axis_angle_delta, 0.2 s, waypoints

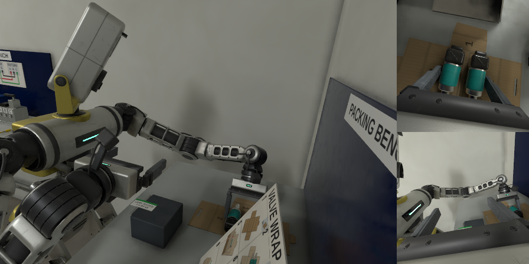R 353 -112 1152, -9 99 -10, 99 9 -7, 110. L 573 128 885, 1 -50 -87, -100 -2 0, 98. Base. Camera 637 -495 1382, -33 88 -33, 93 37 5

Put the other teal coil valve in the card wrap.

right position: 0.0 0.0 0.0
left position: -0.2 0.0 -0.1; rotation: -0.13 -0.67 0.73 0.2; gripper: 9.4
base: 0.0 0.0 0.0
